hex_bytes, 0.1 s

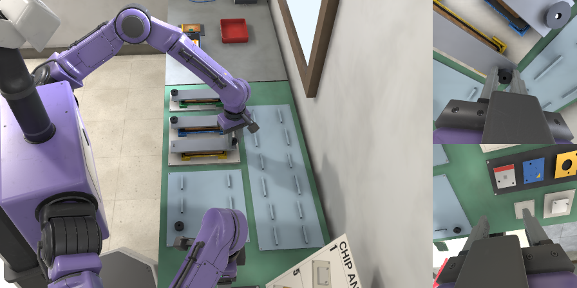R 12 898 384, 0 100 0, 6 0 -100, 63. L 52 1002 886, 0 100 0, 88 0 47, 25. Base. Camera 1879, 0 76 66, 100 0 0

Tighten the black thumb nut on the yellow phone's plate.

8008008008008008005367FB7FD7FE801800834D0C800800800
